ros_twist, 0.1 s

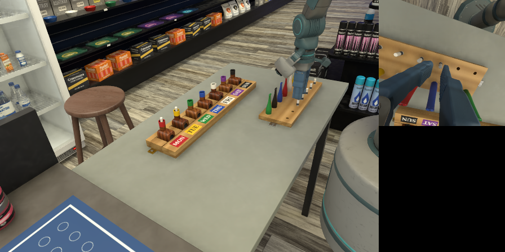R 444 -195 61, 0 1 -100, -29 96 1, 21. Base. Camera -75 642 559, 69 -47 -55, -60 -80 -8

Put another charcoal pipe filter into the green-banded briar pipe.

twist: {linear: {x: 0.000, y: 0.000, z: 0.000}, angular: {x: 0.00, y: 0.00, z: 0.00}}
gripper: {position: 0.021}
cmd_vel: {linear: {x: 0.000, y: 0.000}, angular: {z: 0.00}}
